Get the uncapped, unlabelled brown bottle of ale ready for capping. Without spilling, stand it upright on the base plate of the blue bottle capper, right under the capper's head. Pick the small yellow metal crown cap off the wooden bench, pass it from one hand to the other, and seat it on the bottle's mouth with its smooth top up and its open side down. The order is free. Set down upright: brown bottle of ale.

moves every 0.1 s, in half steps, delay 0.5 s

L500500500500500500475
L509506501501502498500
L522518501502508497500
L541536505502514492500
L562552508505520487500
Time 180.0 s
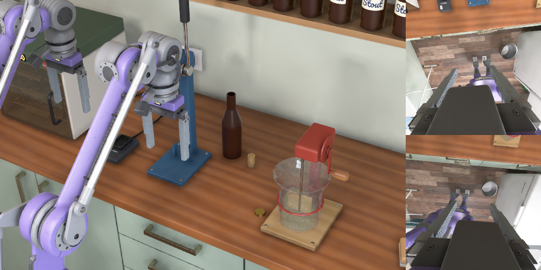C536 R469719537500600500585500448080e421708470 L408719586500600500585500447080e359714529

L576562509506524485500
L580566509506526485500
L580566509507526483500
L582566510507526483500
L581566507507526483500
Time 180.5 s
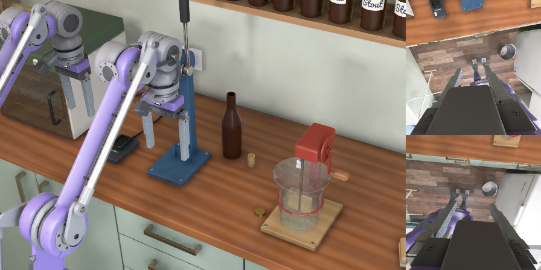C536 R469719537500600500585500448080e421708470 L414724587504600502581498441055e356712525

L581566507507526483500
L581566507507526483500
L581566507506526485500
L581566507504526484500
L580566509505526482500
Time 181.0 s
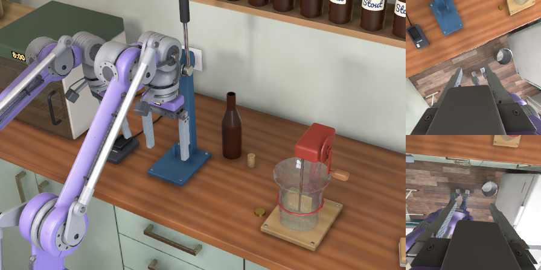C536 R468719537500600500585500448080e421708470 L434741589518598505565492424055e353710520

L580564509507526483500
L581564507507526483500
L581566507507526483500
L579566506506526485500
L579564506506526485500
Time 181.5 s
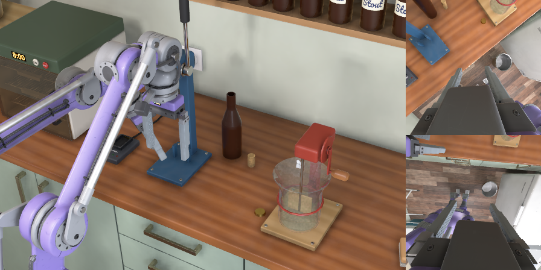C536 R469719537500600500585500448080e421708470 L459762591535594504540489409055e357712523

L579564506507526483500
L579566506507526483500
L580566505506524485500
L579562504505522487500
L574560503504520489500
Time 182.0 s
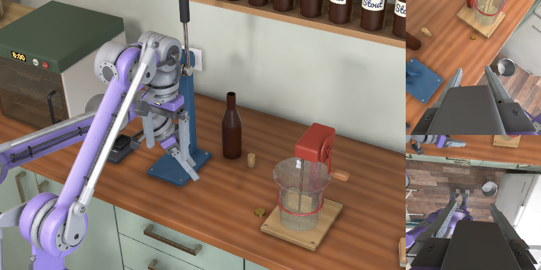C536 R469719537500600500585500448080e421708470 L482780593549587499514491401055e367718529

L570558503505516491500
L566554501504512493500
L556544500501508494500
L541534501501506494500
L525520501502504497500
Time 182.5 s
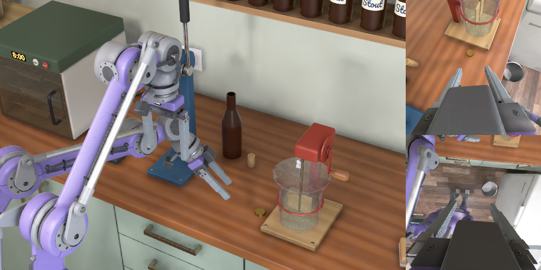C536 R469719537500600500585500448080e421708470 L504798595560580491490496401055e382731539

hold
hold
hold
hold
L507506500
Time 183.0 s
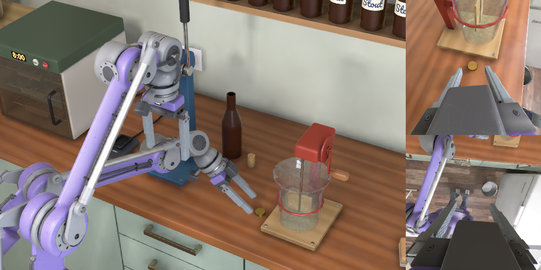C536 R469719537500600500585500448080e421708470 L519810595563576487480500402055e394748544

L513514498
L515516497
L517516498
L516516500
L513516498
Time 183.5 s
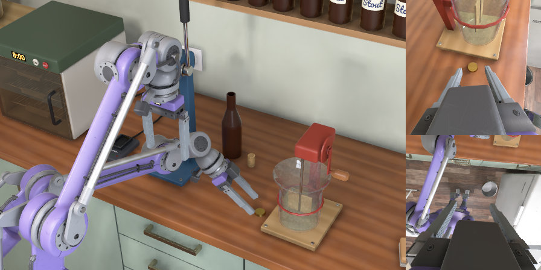C536 R469719537500600500585500448080e421708470 L519811595563576487480500402055e395749544

L507508500
L503502499
hold
hold
L500500500500500500460
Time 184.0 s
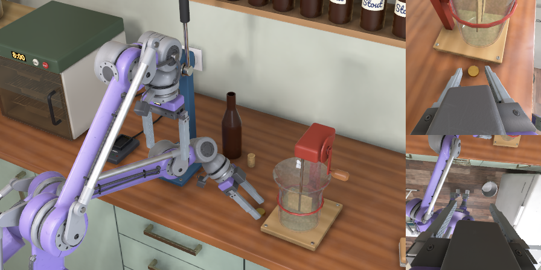C536 R469719537500600500585500448080e421708470 L523815594563576487480500402055e398755545

L500500500500500500460
L500500500500500500460
hold
hold
hold
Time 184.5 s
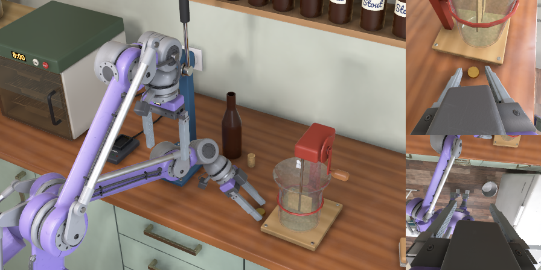C536 R469719537500600500585500448080e421708470 L524816594563576487480500402055e399757545

L500500500500500500460
L500500500500500500470
L500498500
L495486501
L486472504
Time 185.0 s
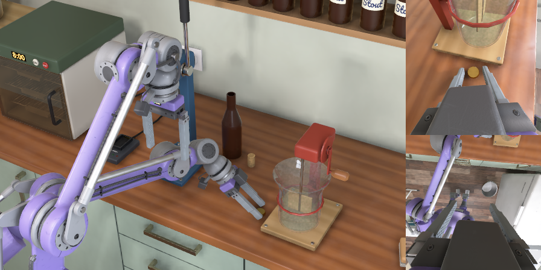C536 R469719537500600500585500448080e421708470 L524816594563576487480500402037e399757545

L474462506
L463456509
L463464509
L471476506
L485488503
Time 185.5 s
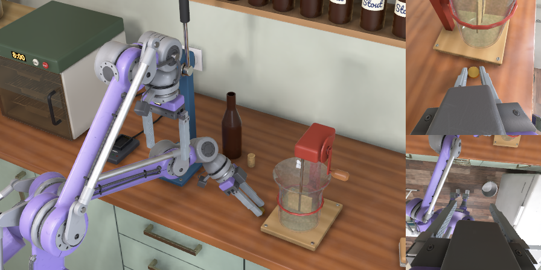C536 R469719537500600500585500448080e421708470 L524814594563576487480500402029e398756545

hold
hold
R506508517504500498500 L487488502
R512516539510498494500 L471474506500498500500
R518526566517498491500 L450456511500496500500
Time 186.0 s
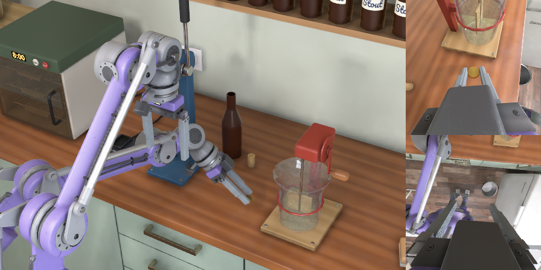C536 R468719537500600500585500448080e421708470 L515805596563576487480500402029e392745544

R523534585522496490500 L432442514500496500500
R528538597526496487500 L425434515500494500500
R530540600529496486500 L422432515500494500500
R530540600529496486500 L420430514500496500500
R530538600527496485500 L419432516500494500500
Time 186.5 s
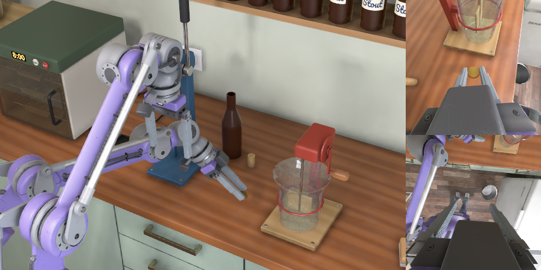C536 R470721543503600505586500448080e421708470 L511801597563576488481500402029e389741543

R529538602527496485500 L419434516499494502500
R530538600529496486500 L419434516499496502500
R530538600529496486500 L419436516500494500500
R530538600529496486500 L419436516500494500500
R528536599529496486500 L417438517500494500500
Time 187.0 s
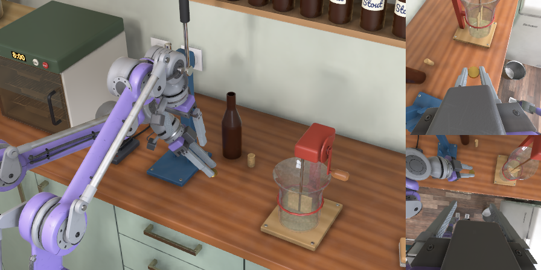C536 R478732570514595529588502452080e421708471 L489782601564576491486500401028e374725538

R530536600527496485500 L414440518500494500500
R528536599527496485500 L414442518500494500500
R528536599529496486500 L417442517500494500500
R528536599528496488500 L417442517500494500500
R529536598526496487500 L422446515500494500500
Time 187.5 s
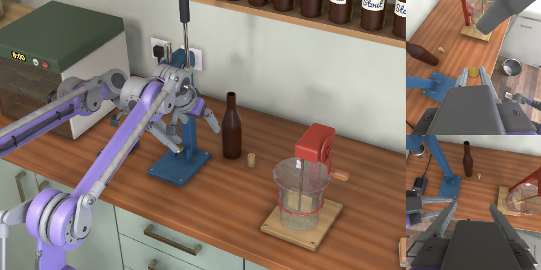C536 R486743598524581553590503456080e422709475 L467764606564577495491500400028e360715531

R528536599527496485500 L440460512
R527534598527496485500 L460474509500498500500
R527534594526498487500 L481488505
R526532587525498489500 L495496501
R521524567519498490500
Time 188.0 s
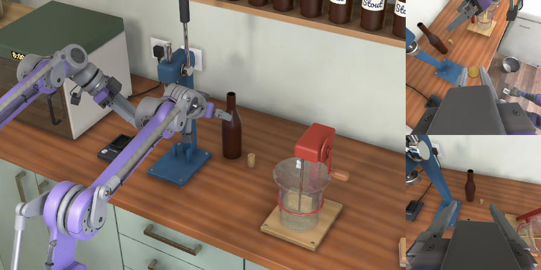C536 R494753626530562572592502460080e427714486 L443747610564577499498500400028e350710524

R514516545513498494500
R504508521506498497500
hold
R500500500
hold
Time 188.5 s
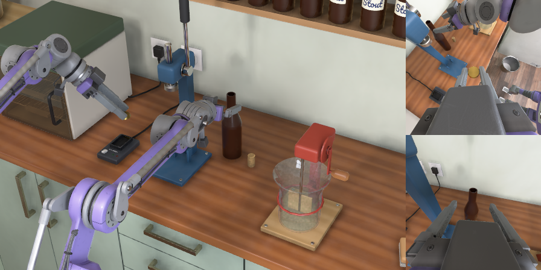C536 R501762651534539585593500463080e434725503 L435742612564577499499500400028e347709522

R501500503
R505504512
R510510522
R516514532501500498500
R516514537
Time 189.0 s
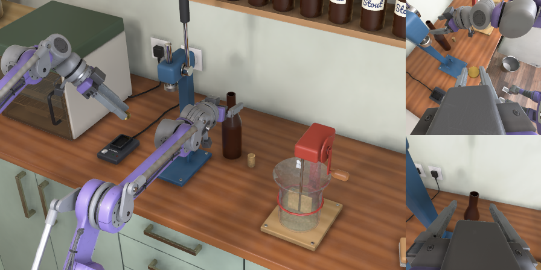C536 R502764655534535587593500464080e436730507 L435742612564577499499500400028e347709522

R513512533
R510510527
R505506515
hold
hold
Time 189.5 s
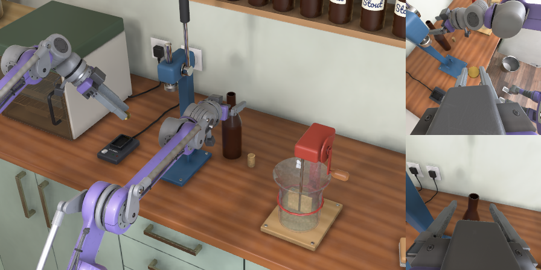C536 R505766661534534587593499464080e438735512 L435742612564577499499500400028e347709522

hold
R500500500500500500460
R500500500500500500460
R500500500500500500460
R500500500500500500460
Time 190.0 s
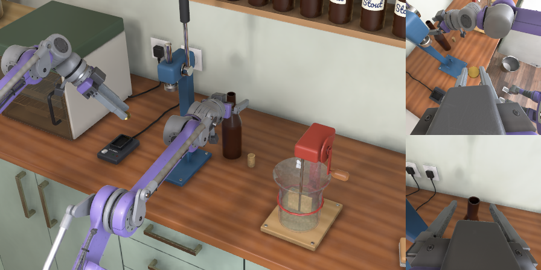C536 R506768666534534587593499464080e441743517 L435742612564577499499500400028e347709522

R500500500500500500460
R500500500500500500460
hold
hold
R501496498
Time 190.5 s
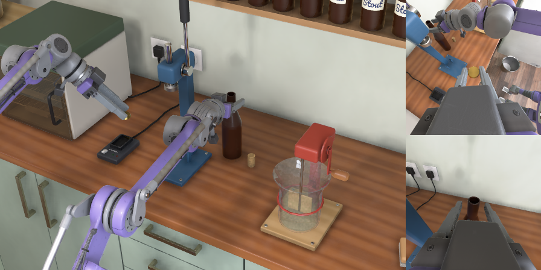C536 R506768666534534587593499464047e441743517 L435742612564577499499500400028e347709522

R501486498
R499474497
R494464494
R490464490
R488474489
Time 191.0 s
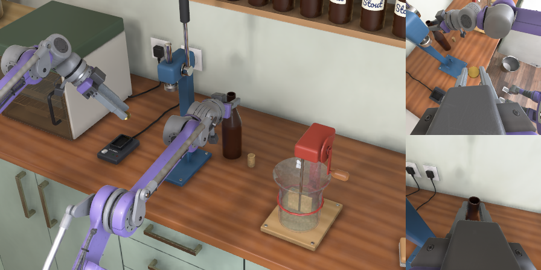C536 R506768666534534587593499464027e441743517 L435742612564577499499500400028e347709522

R490488490
hold
R498496499502500501500
hold
hold
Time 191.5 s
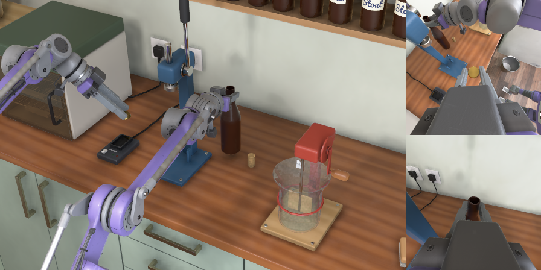C536 R506762665534535587593499464027e440741516 L435742612564577499499500400028e347709522

R492496491
R481498480501498498500
R469498466500496500500
R459496456500496500500
R450496446500494500500
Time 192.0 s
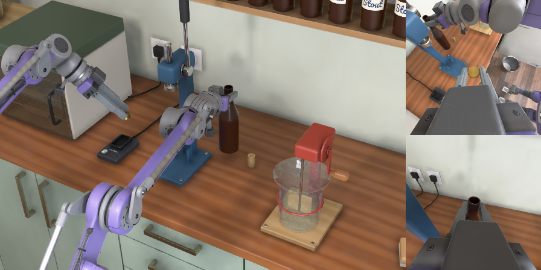C536 R504760663534534587593500464027e439739514 L435742612564577499499500400028e347709522

R444498440500494500500
R442498439500494500500
R442498441503494499500
R442498441503492499500
R440496447500492500500
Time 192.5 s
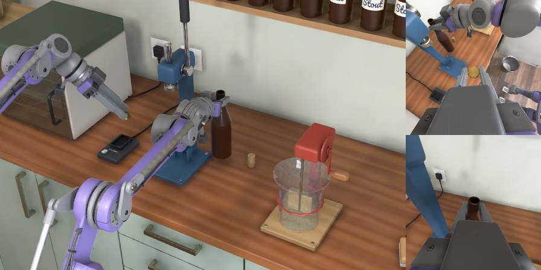C536 R497760655532534588594499466027e435729507 L435742612564577499499500400028e347709522

R431496467500492500500
R423498490500492500500
R426500517500494500500
R437500538500494500500
R461500549
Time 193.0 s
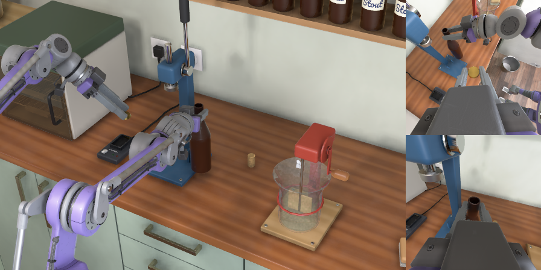C536 R481760639526534590596500472027e427716490 L435742612564577499499500400028e347709522

R487502550502498501500
R502506545
R506510533
R505512519
R501512505
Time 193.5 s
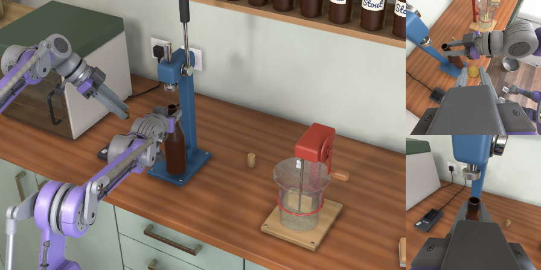C536 R464761640521535591598500478027e422713486 L435742612564577499499500400028e347709522

R499508497
R499502497
hold
hold
R500504500498500499525
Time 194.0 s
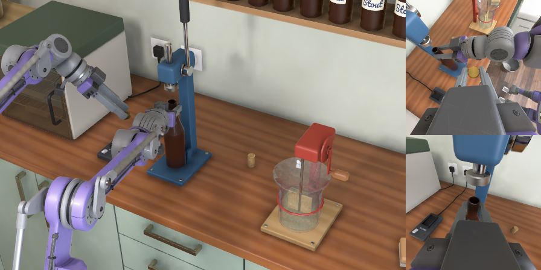C536 R463764651520534592598500479027e424718495 L435742612564577499499500400028e347709522

hold
R502504501499500502500
hold
hold
hold
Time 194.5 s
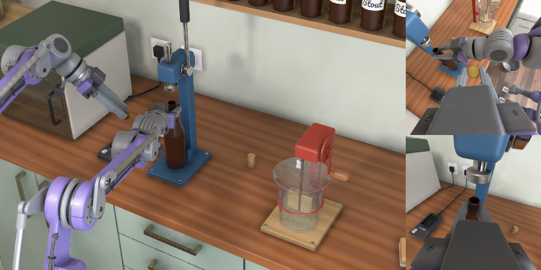C536 R463764650520534592598500479027e424718496 L435742612564577499499500400028e347709522

R499498497
R496496484
R494492467
R492486442505494499500
R493482427513490498500
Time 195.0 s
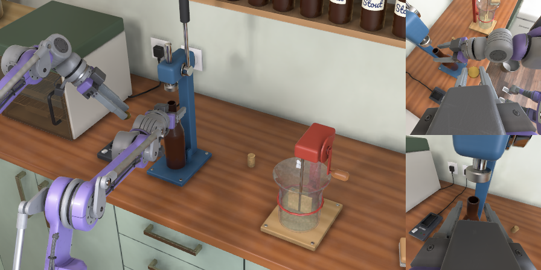C536 R463765651520534592598500479052e424718496 L435742612564577499499500400028e347709522

R498484435514488499500
R502488453514488499500
R505490464514488499500
R504488461515486497500 L508500502
R505484447520482498500 L524500507500502500500
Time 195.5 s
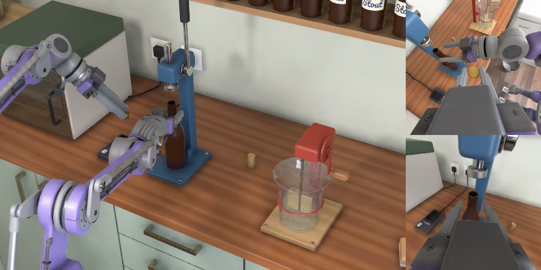C536 R462762641517531593598500482052e423714489 L435742612564576499499500400028e347709522

R505480443522482499500 L546500512500504500500
R506484457520486498500 L570500522500506500500
R503492474513492498500 L586506524500506500500
R501496489504496500500 L583520520499504497500
L572530511499504497500
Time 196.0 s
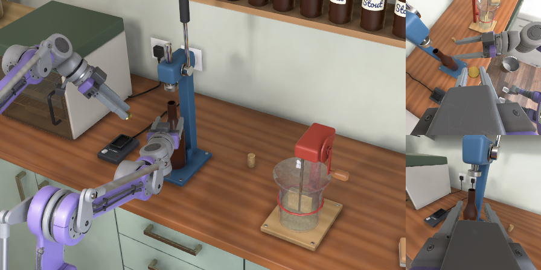C536 R462759627506517598600501494052e422710478 L437742612564577499499500400028e347709522

L555540504
L542544499
L529536498
L519522499
L508510498
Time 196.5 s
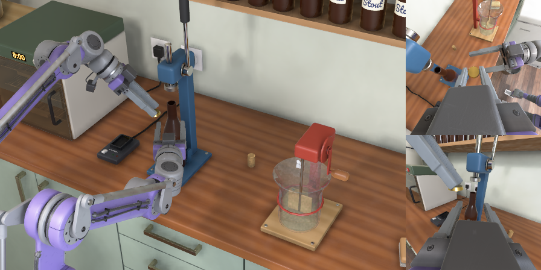C536 R464756619497505600600500503052e422709474 L456745617564576496494500400028e358717536

hold
hold
L499500502
R502502501500500500460
R502502501500500500460
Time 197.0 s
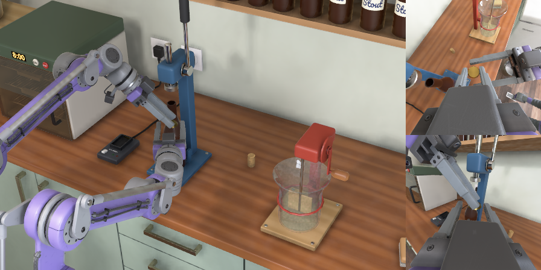C536 R463756619497505600600500503052e422709474 L466754617565576495493500400028e363720539

R502502501500500500460
R500502500500500500465
hold
hold
L503498499500498500513
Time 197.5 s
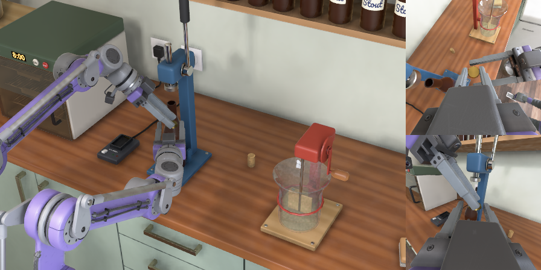C536 R464756619497505600600500503041e422709475 L466754617565576495493500400028e363720539

hold
hold
hold
L496496500
L488486500
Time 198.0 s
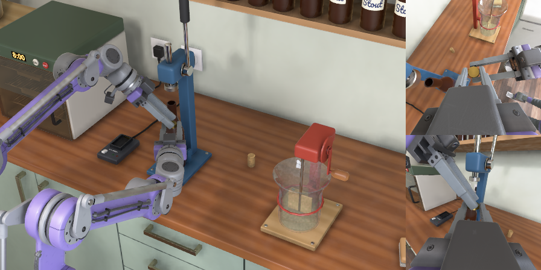C536 R464756619497505600600500503029e422709475 L465754617564577495493500400028e363720539

L478474501
L466460503
R499498506 L453454501
R498498520 L440460496
R498496536 L430472490
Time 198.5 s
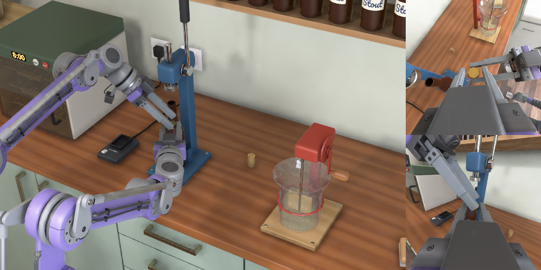C536 R464757619497505600600500503029e422709475 L465754617564576496494500400041e363720538

R497494558 L427488483
R498494572 L434498483
R497496577 L451502486
R499498573 L470500492
R497500565 L489500496500502500500
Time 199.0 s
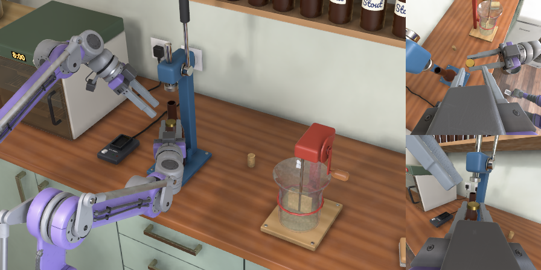C536 R463756622497505600600500503029e423709476 L452743616564576496494500400041e359717536

R500500553
R499500541
R499502530
R499502513 L500500500
hold
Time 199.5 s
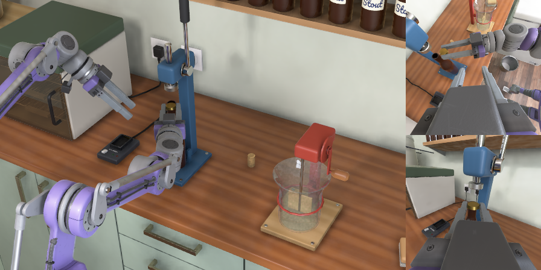C536 R463755641497505600600500503029e427715488 L439742613565576496494500400041e350711527

hold
hold
R500504500
R500508500
R500510500
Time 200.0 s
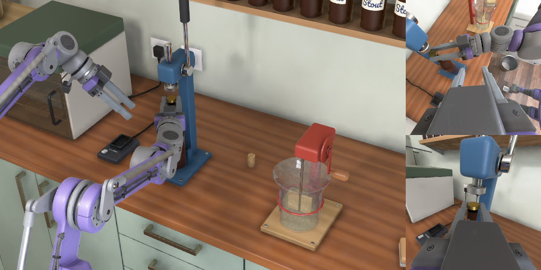C536 R462755650497505600600500503029e428719496 L439742613565576495493500400041e350711527

R500510500
R500510500
R500510500
hold
hold
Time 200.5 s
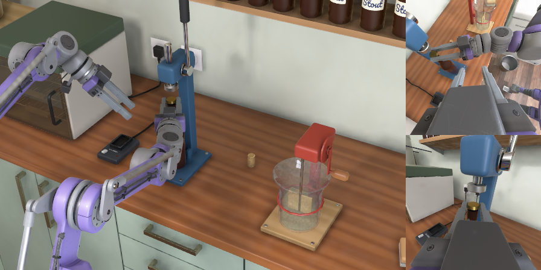C536 R462756649497505600600500503029e429719496 L439742613565576495493500400041e350711527

hold
R502504501498500499540 L501500503500500500539
R500504500498500499540
R500504500499500497540
R500502500498498499540 L500500500
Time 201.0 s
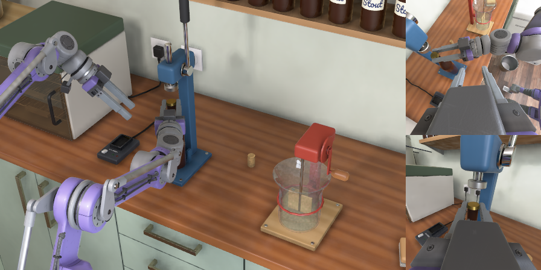C536 R462758649497504600600501503029e429720497 L439742613565576495493500400041e350711527

R500500500498498499528
hold
hold
hold
R501500498
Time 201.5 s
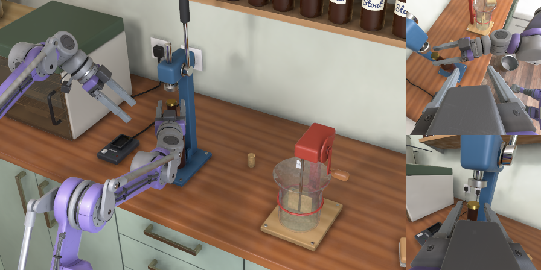C536 R462758649497505600600500503052e429720497 L439742613565576495493500400068e350711527

R501498487
R501496470
R502492453
R501488438
R501484427
